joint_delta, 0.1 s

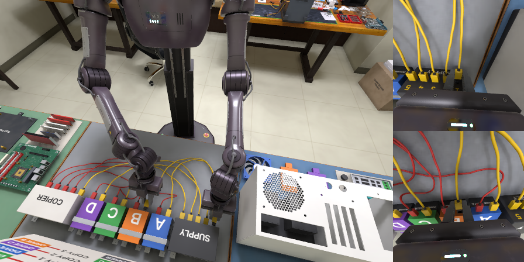R joints 33 12 -48 63 -27 -62 81, 599 -85 810, 38 -8 -92, 20 98 0, 17. L joints 32 5 -12 49 -22 -61 19, 652 174 810, 29 -6 -96, 20 98 0, 17. Torso joints 839. Base. Camera 782 101 1540, -58 0 -82, -1 100 1

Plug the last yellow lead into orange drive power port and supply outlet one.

R507494502487500503496483 L514497498481504505496483 B500500500
